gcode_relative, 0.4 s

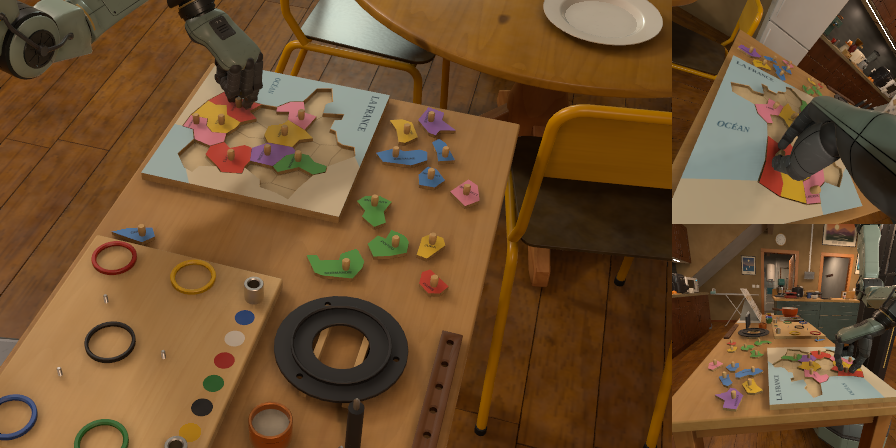R 460 404 36, 4 -4 -100, 81 -59 5, 5, tips 19 38 149, 21 71 150, 9 54 77, -14 51 68. Base. Camera 690 -954 1019, -2 73 -68, 100 7 4

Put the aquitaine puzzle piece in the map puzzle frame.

G91 G1 X0.1 Y0.2 Z4.6 A0.0 B0.0 C0.0 S13.5
M100 (thumb) -0.1 -2.4 0.0
M100 (index) 0.0 1.8 0.1
M100 (middle) -0.9 -1.1 10.2
M100 (ring) 0.0 -1.5 9.4
